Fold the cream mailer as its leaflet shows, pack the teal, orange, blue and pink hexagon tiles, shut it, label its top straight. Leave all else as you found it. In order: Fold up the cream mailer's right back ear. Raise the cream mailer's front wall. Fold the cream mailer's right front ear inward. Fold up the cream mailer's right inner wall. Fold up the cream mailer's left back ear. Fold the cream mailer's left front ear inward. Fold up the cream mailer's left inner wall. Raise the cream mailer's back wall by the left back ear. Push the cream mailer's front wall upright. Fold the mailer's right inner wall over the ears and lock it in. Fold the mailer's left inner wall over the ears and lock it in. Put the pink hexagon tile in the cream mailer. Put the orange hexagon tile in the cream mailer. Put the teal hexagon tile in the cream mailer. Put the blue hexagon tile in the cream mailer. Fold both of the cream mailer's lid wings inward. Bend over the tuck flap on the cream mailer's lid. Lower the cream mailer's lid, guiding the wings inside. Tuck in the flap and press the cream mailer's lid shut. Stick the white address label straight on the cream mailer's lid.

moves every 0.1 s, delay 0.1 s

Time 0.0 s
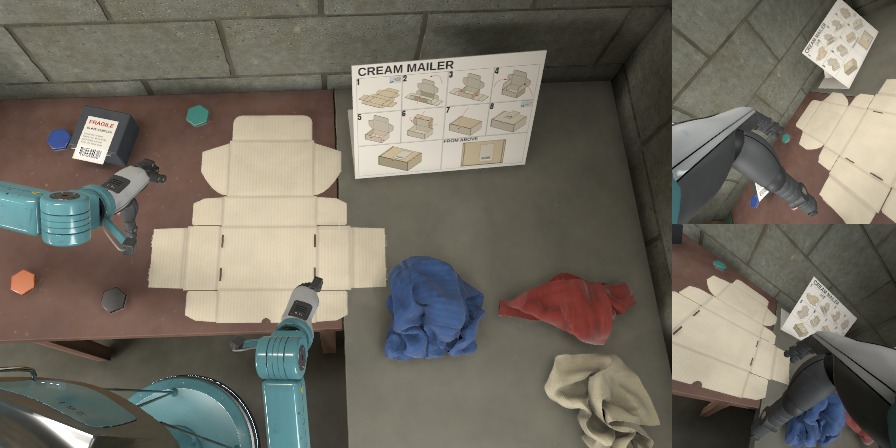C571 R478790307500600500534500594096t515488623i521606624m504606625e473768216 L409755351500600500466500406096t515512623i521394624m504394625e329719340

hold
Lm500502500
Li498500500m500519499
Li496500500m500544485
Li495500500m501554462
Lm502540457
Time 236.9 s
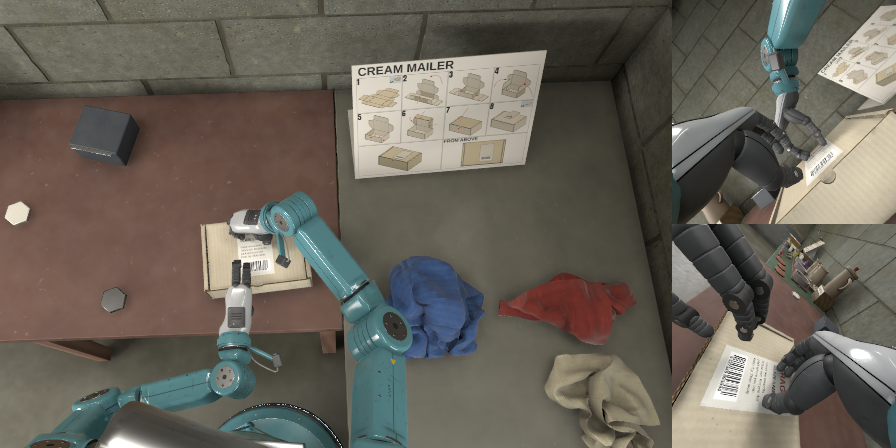C571 R449818354500600500404500529040t517518625i521571626m504575627e516778293 L442810330493568573491572431046t515483624i521422625m504423626e370810263

R503503481m500496498 L467487492497511513500t500518500i500483500m500482500
R502509489 L466488493497511512500t500515500i500486500m500483499
R501512495t499501500m500498499 L466488493497511512500t500515498i500486498m500485499
R500510499m500499500 L474491494498508510500
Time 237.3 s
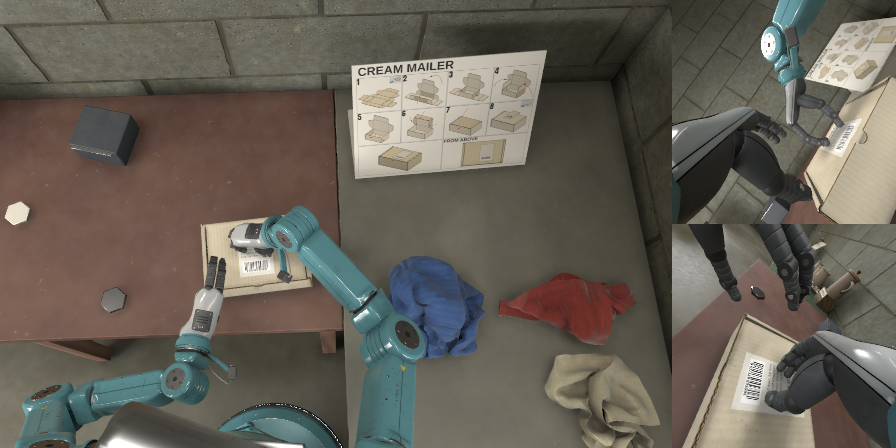C571 R450819348500600500404500529033t516523624i521570625m504571625e520781290 L430805327492570571469566432085t515503625i521403626m504403626e355804263

L488496497499504505500
R501505499t500503499i500499500
R501499499t500508499i500496500m500498500
R502495493t501511498i500493499m500497500
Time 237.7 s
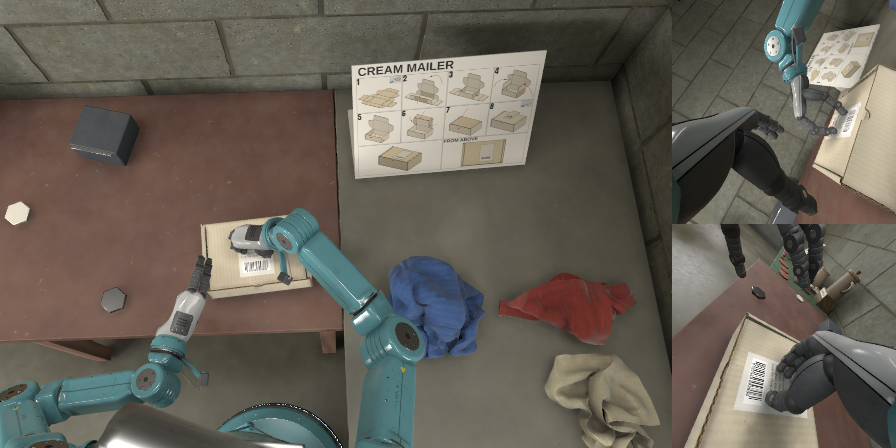C571 R450820348500600500404500529030t515524624i521569625m504570625e520781290 L423802325491571570458561433096t515512623i522395624m504394625e345798264

R503491482t500498500i500501500m500500501
R503495477t499494501m500501500 L500500500
R503504481
R501510488m500501500
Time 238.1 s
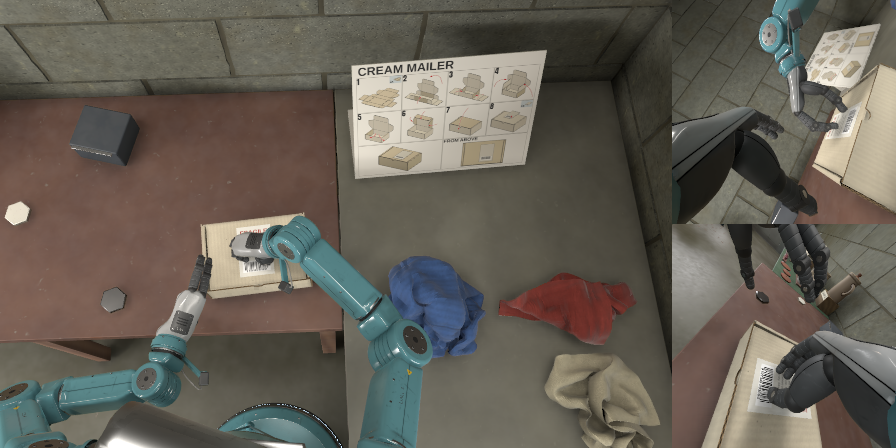C571 R451818340500600500404500529029t515525624i521569625m504569625e525784287 L423802325491571570458561433096t515512623i522395624m504394625e345798264

R500512495
R500509499
R501507500
R501503500e502498501
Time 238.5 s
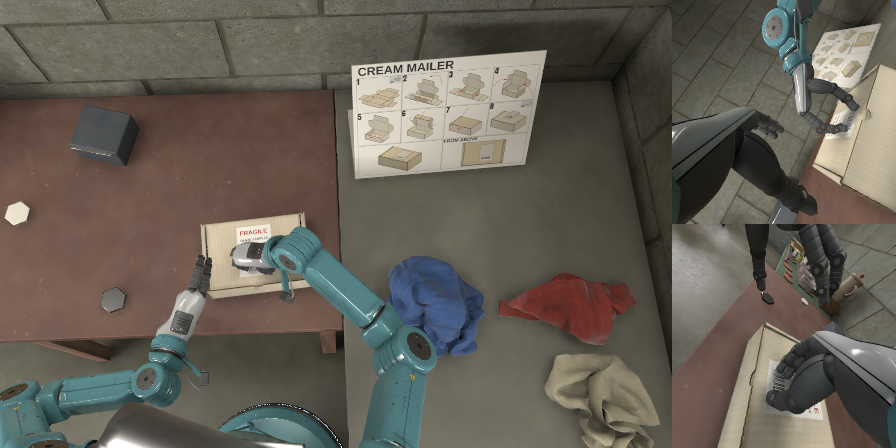C571 R451820338500600501404499529030t515524624i521569625m504569625e526785286 L423802325491570570458561433096t515512623i522395624m504394625e345798264

R501497500i500501501
R509488503t500493501i500508501m500508501
R522477507t500488500i500512500m500513500
R533473510t500484500i500515500m500516500
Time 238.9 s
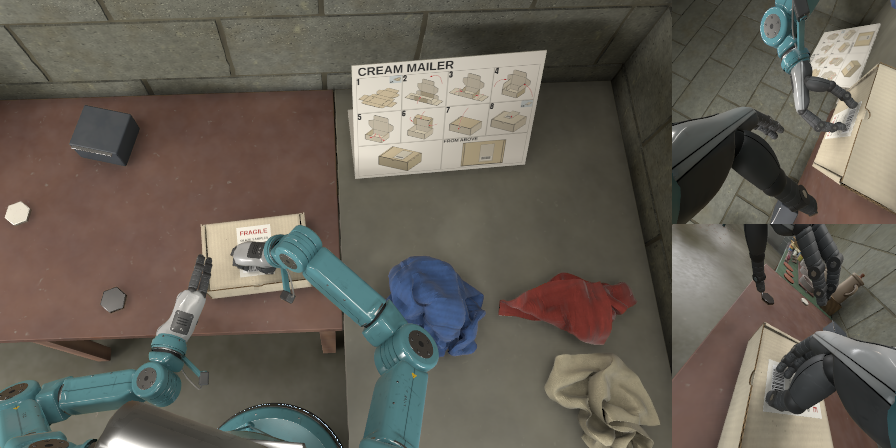C571 R454817339500600500404500529039t515520625i521574626m504574626e529782287 L423802325491571570458561433096t515512623i522395624m504394625e345798264

R536473511t500483500i500516500m500516500
R536473511t500483500i500517500m500516500
R536473511t501484499i500516499m500516499
R528479509t500486498m500514500
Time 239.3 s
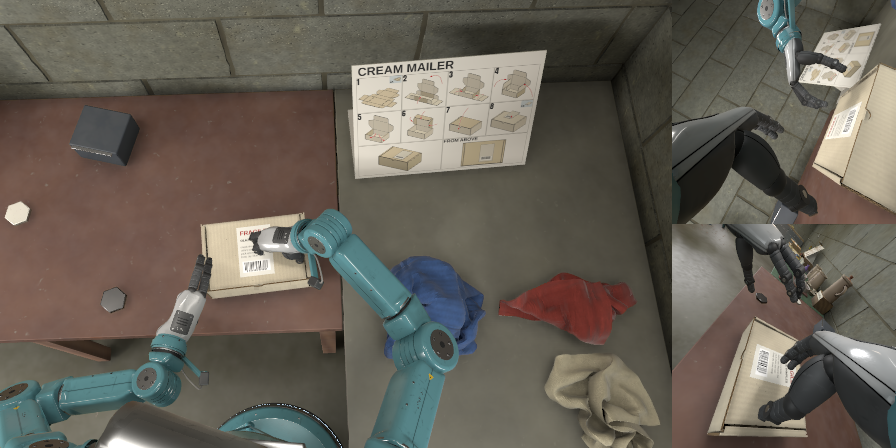C571 R469805344500600500404500529082t515499625i521596626m504595626e537776287 L423802325491571570458561433096t515512623i522395624m504394625e345798264

R513489505i500508499
Rt500496499
hold
R500501500
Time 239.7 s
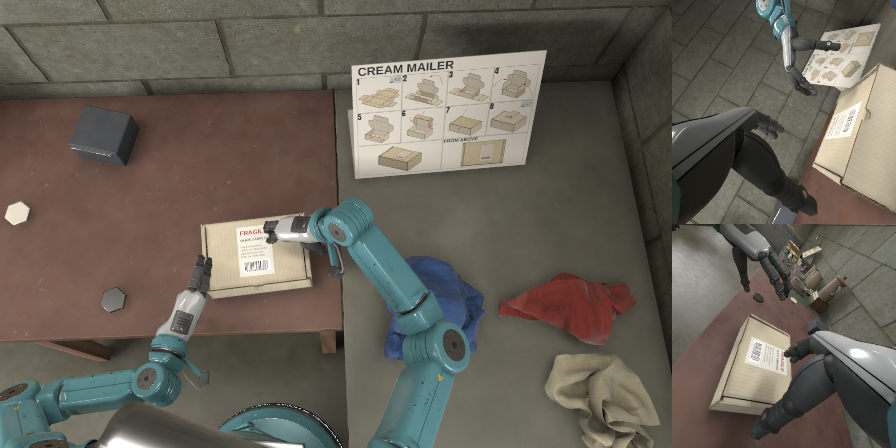C571 R474801345500600500404500529096t515488623i521605624m504606626e539774287 L423802325491571570458561433096t515512623i522395624m504394625e345798264

hold
hold
R500501500 L500500499
hold
hold
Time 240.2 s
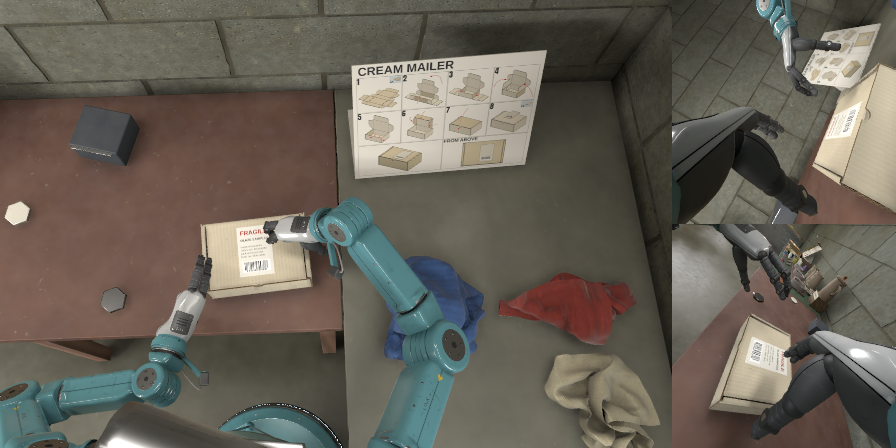C571 R474801345500600500404500529096t515488623i521605624m504606626e539774287 L423802325491571570458561433096t515512623i522395624m504394625e345798264

hold
hold
hold
hold
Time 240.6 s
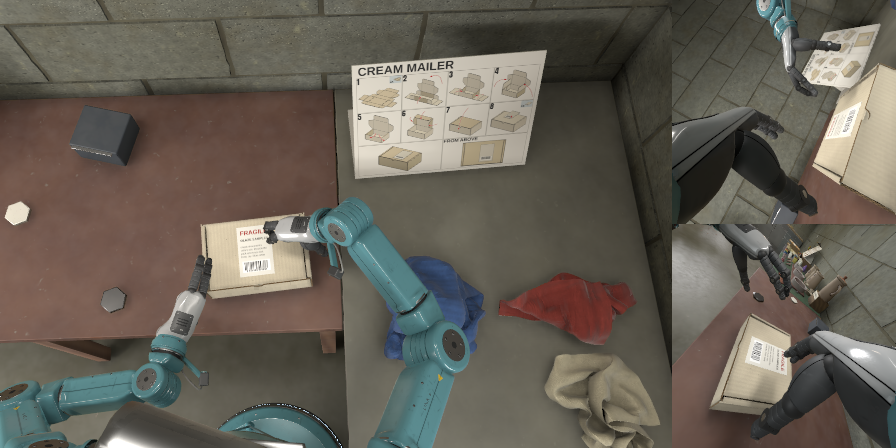C571 R474801345500600500404500529096t515488623i521605624m504606626e539774287 L423802325491571570458561433096t515512623i522395624m504394625e345798264

hold
hold
hold
hold
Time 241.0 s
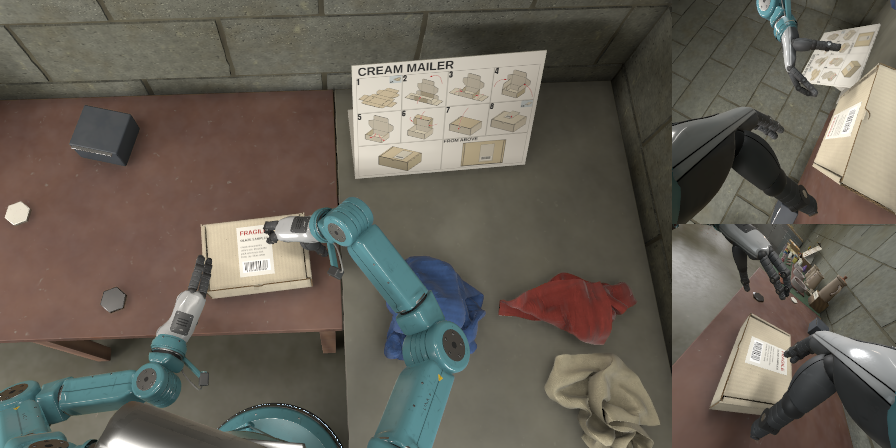C571 R474801345500600500404500529096t515488623i521605624m504606626e539774287 L423802325491571570458561433096t515512623i522395624m504394625e345798264

done
